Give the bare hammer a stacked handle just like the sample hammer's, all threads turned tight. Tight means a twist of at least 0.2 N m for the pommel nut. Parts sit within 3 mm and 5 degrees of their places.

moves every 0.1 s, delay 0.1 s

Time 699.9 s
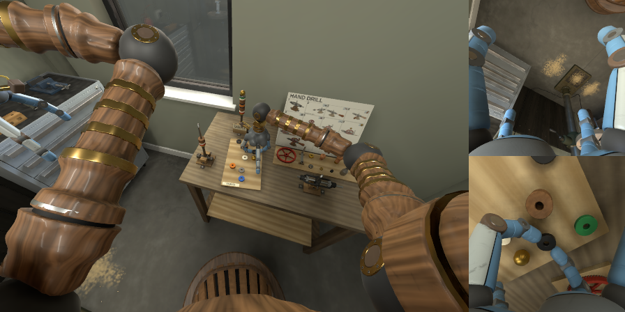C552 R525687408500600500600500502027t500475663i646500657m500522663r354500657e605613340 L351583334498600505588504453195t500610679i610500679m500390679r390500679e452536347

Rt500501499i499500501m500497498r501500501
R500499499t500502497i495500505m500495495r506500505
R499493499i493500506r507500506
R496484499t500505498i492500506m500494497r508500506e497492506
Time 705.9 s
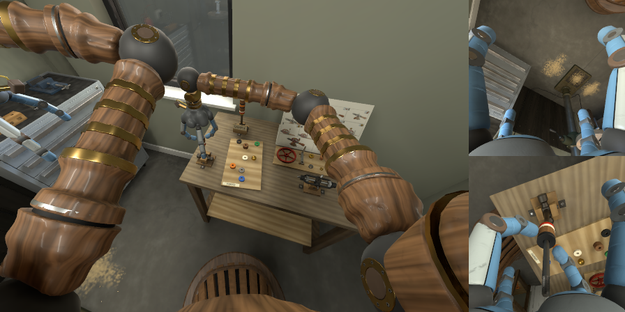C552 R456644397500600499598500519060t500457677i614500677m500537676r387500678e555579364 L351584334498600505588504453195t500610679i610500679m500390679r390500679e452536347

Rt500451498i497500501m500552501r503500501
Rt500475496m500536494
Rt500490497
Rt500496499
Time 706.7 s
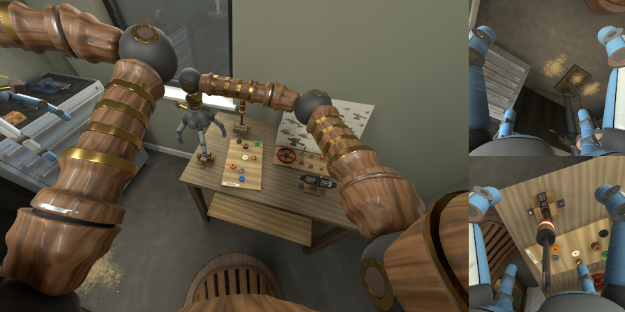C552 R459644396500600503597500523182t500401679i603500679m500603679r397500679e558579364 L351584334498600505588504453195t500610679i610500679m500390679r390500679e453536347

R523498491508486501500t500505500i489500500m500488500r511500500
R523501491508485501500t500504500i489500500m500489500r511500500e529499497
R522504492508485500500t500504500i488500500m500488500r511500500e529499496
R520507493508485500500t500506500i488500500m500488500r511500500e527502495
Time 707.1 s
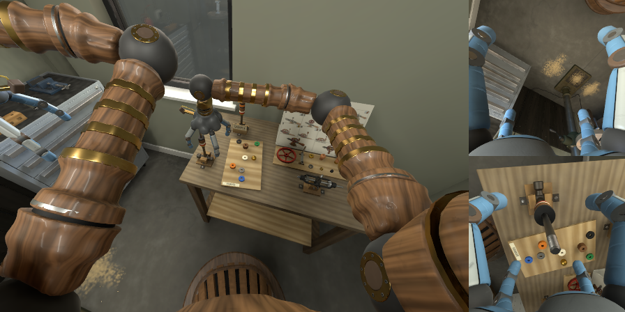C552 R467644393496599514590497544160t500408679i588500679m500588679r411500679e570579363 L351583334498600505588504453195t500610679i610500679m500390679r390500679e452536347

R518509494508485501500t500507500i488500500m500488500r511500500e529506493
R517511494508485501500t500508500i488500500m500488500r511500500e527505493
R516513494509485501500t500509500i488500500m500488500r512500500e527505492
R516513494509485501500t500509500i488500500m500488500r512500500
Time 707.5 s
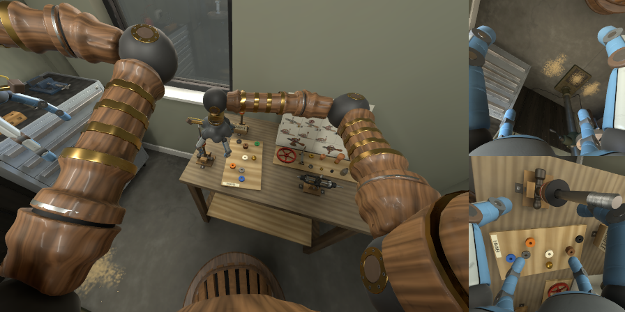C552 R475648391491596526577491563136t500417679i573500679m500573679r425500679e583580360 L351583334498600505588504453195t500610679i610500679m500390679r390500679e452536347

R515512494508485501500t500509500i495500500m500495500r511500500
R515512494508485501500t500509500i495500500m500495500r505500500
R514512493508486501500t500510500i496500500m500496500r504500500
R514513492508485501500t500501500i499500500m500499500r501500500e526504488
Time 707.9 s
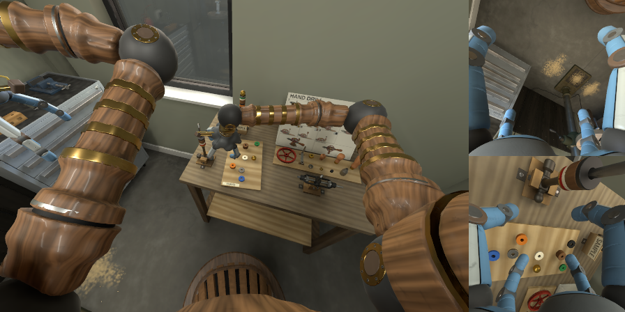C552 R481654389482592535561482577115t500430679i565500679m500564679r436500679e595583356 L351584334498600505588504453195t500610679i610500679m500390679r390500679e452536347

R515513492509485501500t500503499i493500499m500493499r508500499e526502487
R515512492509485501500t500503500i499500500m500499500r501500500
R515512491508485501500t500505500
R515513490508485501500t500505500r498500500
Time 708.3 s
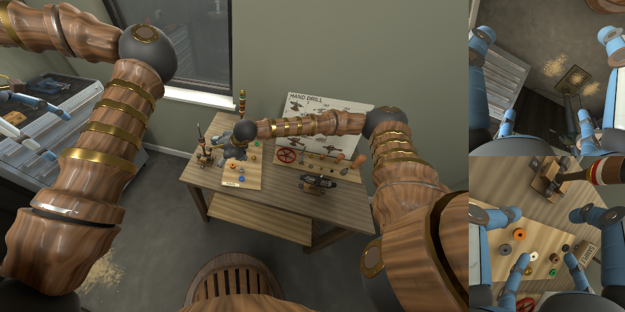C552 R487659386472587542543472586106t500434679i561500679m500560679r440500679e608584350 L351583334498600505588504453195t500610679i610500679m500390679r390500679e452536347

R515514490508485501500t500503499i495500499m500496499r505500499e527505481
R516515489509485501500t500502500i501500500m500501500r499500500e527503480
R516515489508486501500i501500500m500501500r499500500
R514514491507487501500
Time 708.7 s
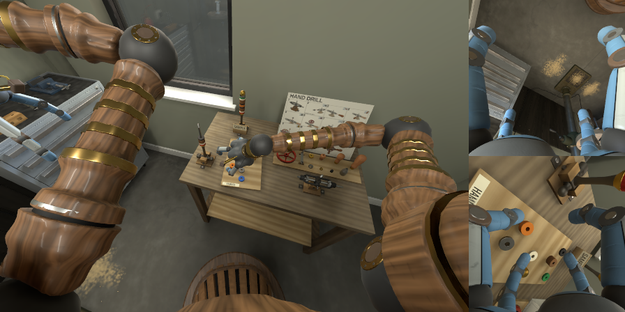C552 R493666382462580545523461589102t500438679i560500679m500560679r440500679e620586341 L351583334498600505588504453195t500610679i610500679m500390679r390500679e452536347

R510512493506490501500r499500500
R506507495503494500500
R502502498
hold
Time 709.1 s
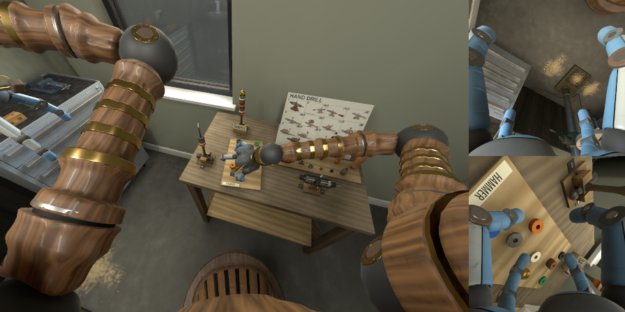C552 R497670380455577545511455588103t500439679i561500679m500561679r439500679e627588334 L351583334498600505588504453195t500610679i610500679m500390679r390500679e452536347

hold
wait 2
R499499499
hold
hold
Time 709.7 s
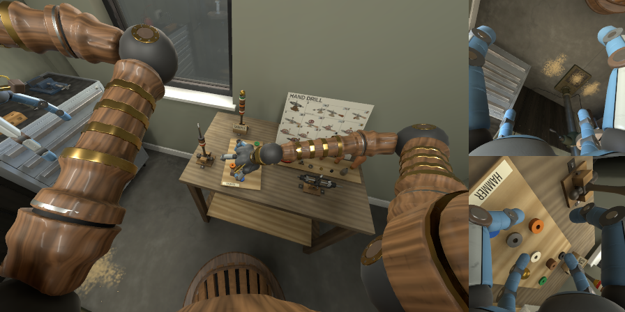C552 R497670380455577545512455589103t500439679i561500679m500561679r439500679e627588335 L351583334498600505588504453195t500610679i610500679m500390679r390500679e452536347

R499500499
hold
hold
R494505505t500506500i495500500m500495500r505500500
R488512511t500511500i489500500m500489500r511500500e486508510
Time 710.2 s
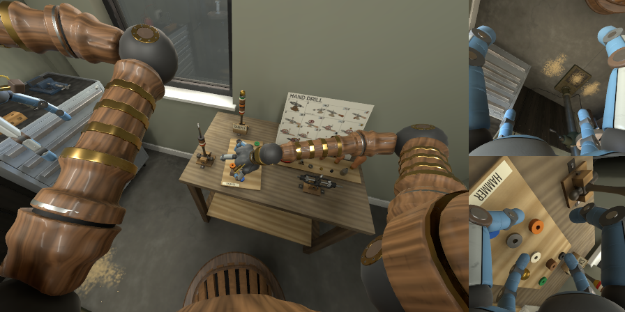C552 R497671380455577545512455589103t500439679i561500679m500561679r439500679e627588335 L351583334498600505588504453195t500610679i610500679m500390679r390500679e452536347

R486514512t500512500i488500500m500488500r512500500e484509511
R489512510t500512500i488500500m500488500r512500500e487509508
R492509506t500512500i488500500m500488500r512500500e491508505
R496507504t500512500i488500500m500488500r512500500e494506503
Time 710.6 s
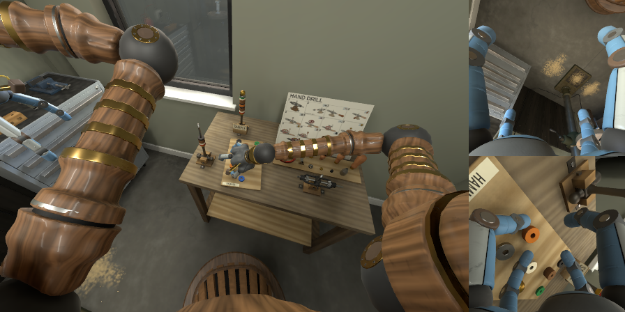C552 R492676385455577545512455589077t500452679i549500679m500549679r451500679e622592338 L351583334498600505588504453195t500610679i610500679m500390679r390500679e452536347

R498505501t500512500i488500500m500488500r512500500e495504502
R499504499t500505500i489500500m500489500r511500500e497503501
R500502499t500505500i495500500m500495500r505500500e499502500
Rt500501499i499500499m500499499r501499499e499502500
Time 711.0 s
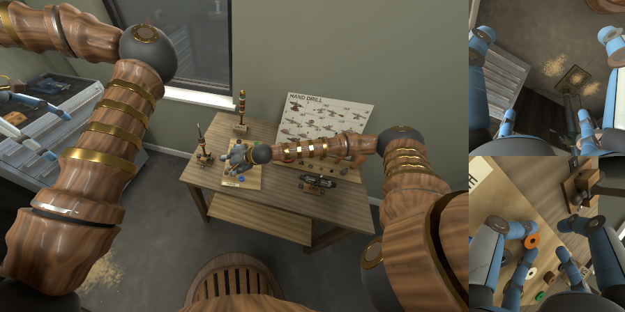C552 R490679386455577545512455589049t500466679i535500679m500535679r465500679e620594339 L351583334498600505588504453195t500610679i610500679m500390679r390500679e452536347

Rt500504499i496500498m500496498r505498498
Rt500506498i493500497m500493497r509498496
Rt500505498
R499498499t500506498i495500498m500495498r509497497
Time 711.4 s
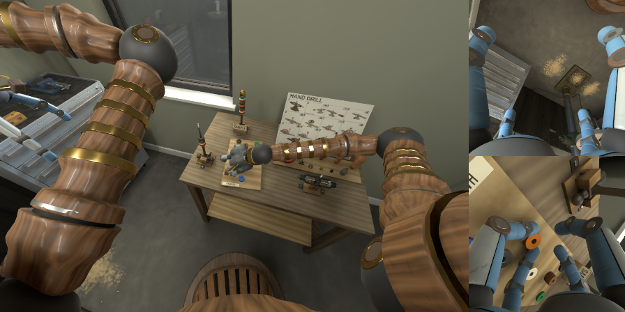C552 R491679387455577545512455589041t500469678i530500677m500530677r466502679e620594339 L351583334498600505588504453195t500610679i610500679m500390679r390500679e452536347

R499491499
R499482499r508495497e501487504
R499471499r508494497e501478506
R498461500e500470508
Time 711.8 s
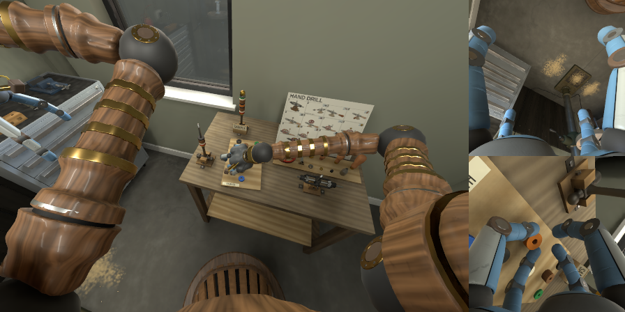C552 R490676386455577545512455588036t500470678i525500675m500525675r468503678e620592339 L351583334498600505588504453195t500610679i610500679m500390679r390500679e452536347

R495454500e499466509
R492453501e496465510
R488453504e491463512
R484454506e487465513
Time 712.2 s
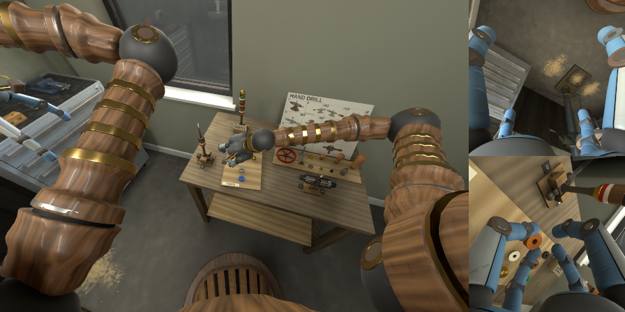C552 R488657387455577545512455588036t500470679i525500675m500525675r468503678e620578343 L351583334498600505588504453195t500610679i610500679m500390679r390500679e452536347

R479456507e482470514
R475458507e478472515 Le500500500
R473459508e477473514
R473460508e475474513
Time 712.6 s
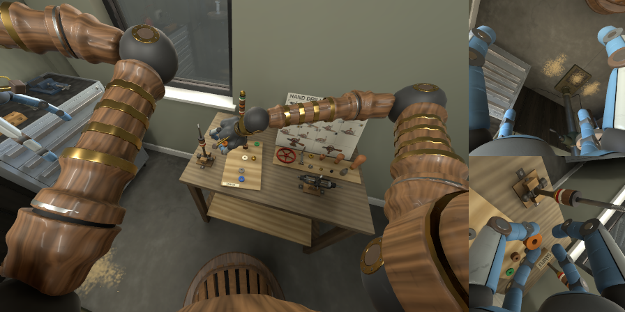C552 R480638390455577545512455589036t500470679i525500675m500525675r468503678e613564348 L351584334498600505588504453195t500610679i610500679m500390679r390500679e452536347

R472459508r508493497e475475512
R471460508e474475511
R469465508e471480511
R468467509e469484511
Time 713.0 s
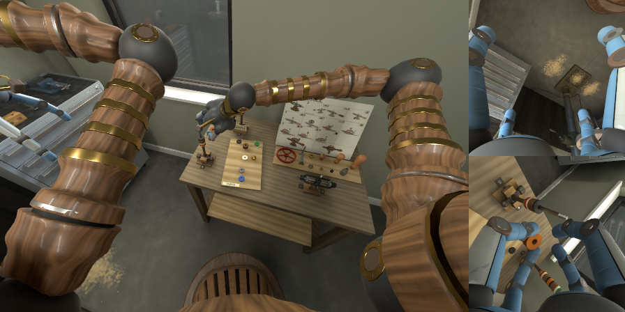C552 R468621394456577545512455589036t500469679i525500675m500525675r468502678e602551354 L351583334498600505588504453195t500610679i610500679m500390679r390500679e452536347

R470477509e471490510
R475488507501500501500e476496508
R486496504e486502505
hold
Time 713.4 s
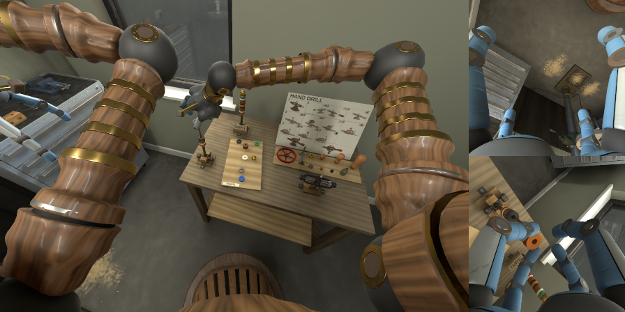C552 R455611398455577545512455589036t500469679i525500675m500525675r467502678e590546358 L351584334498600505588504453195t500610679i610500679m500390679r390500679e452536347

hold
hold
hold
R500499499
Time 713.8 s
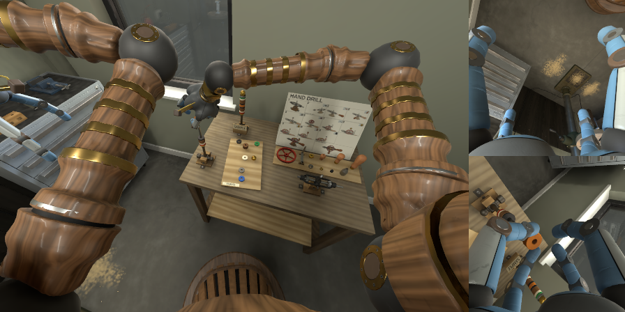C552 R454611399455577545512455588036t500469679i525500675m500525675r467502678e589546358 L351583334498600505588504453195t500610679i610500679m500390679r390500679e452536347

R499501499
R499504499
R499507499
R499507499
